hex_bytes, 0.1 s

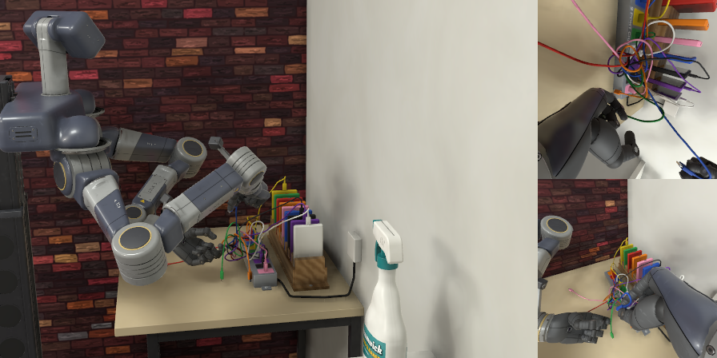R -88 508 1650, -45 78 44, 59 -11 80, 0, tips 15 37 124, 16 54 126, 6 46 63, -10 42 56, -22 42 51. L -127 617 1685, 82 -23 -52, -45 -82 -35, 10, tips 18 -29 106, 18 -65 108, 6 -43 74, -10 -40 66, -21 -39 60. Base. Camera 739, 0 26 97, 100 1 0

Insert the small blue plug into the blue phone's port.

800800800800800800FFC800800800800800800800800800800800800800800800800800800800800800E4F800800800800800800800800800800800800800800800800800800
